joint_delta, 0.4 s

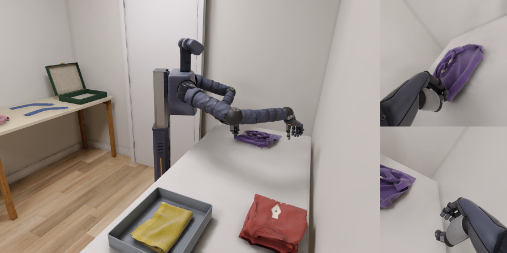R joints 74 43 -73 65 98 -47 -30, 706 -245 163, 13 12 -98, 74 65 18, 34, tips 15 23 124, 21 71 125, 4 72 125, -12 72 122, -28 74 110. L joints 73 6 -112 113 34 -115 140, 414 20 52, 19 11 -98, -85 -48 -22, 0, tips 16 -50 120, 21 -55 125, 3 -52 124, -13 -50 122, -28 -52 109. Torso joints 706. Base. Camera 109 -1624 742, -1 93 -36, 100 2 2

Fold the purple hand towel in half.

R500500500501500500500499t500500500i500500500m500500500r500500500 L501502496514504500504500t503483490i498516493m501505498r500501500l500501500
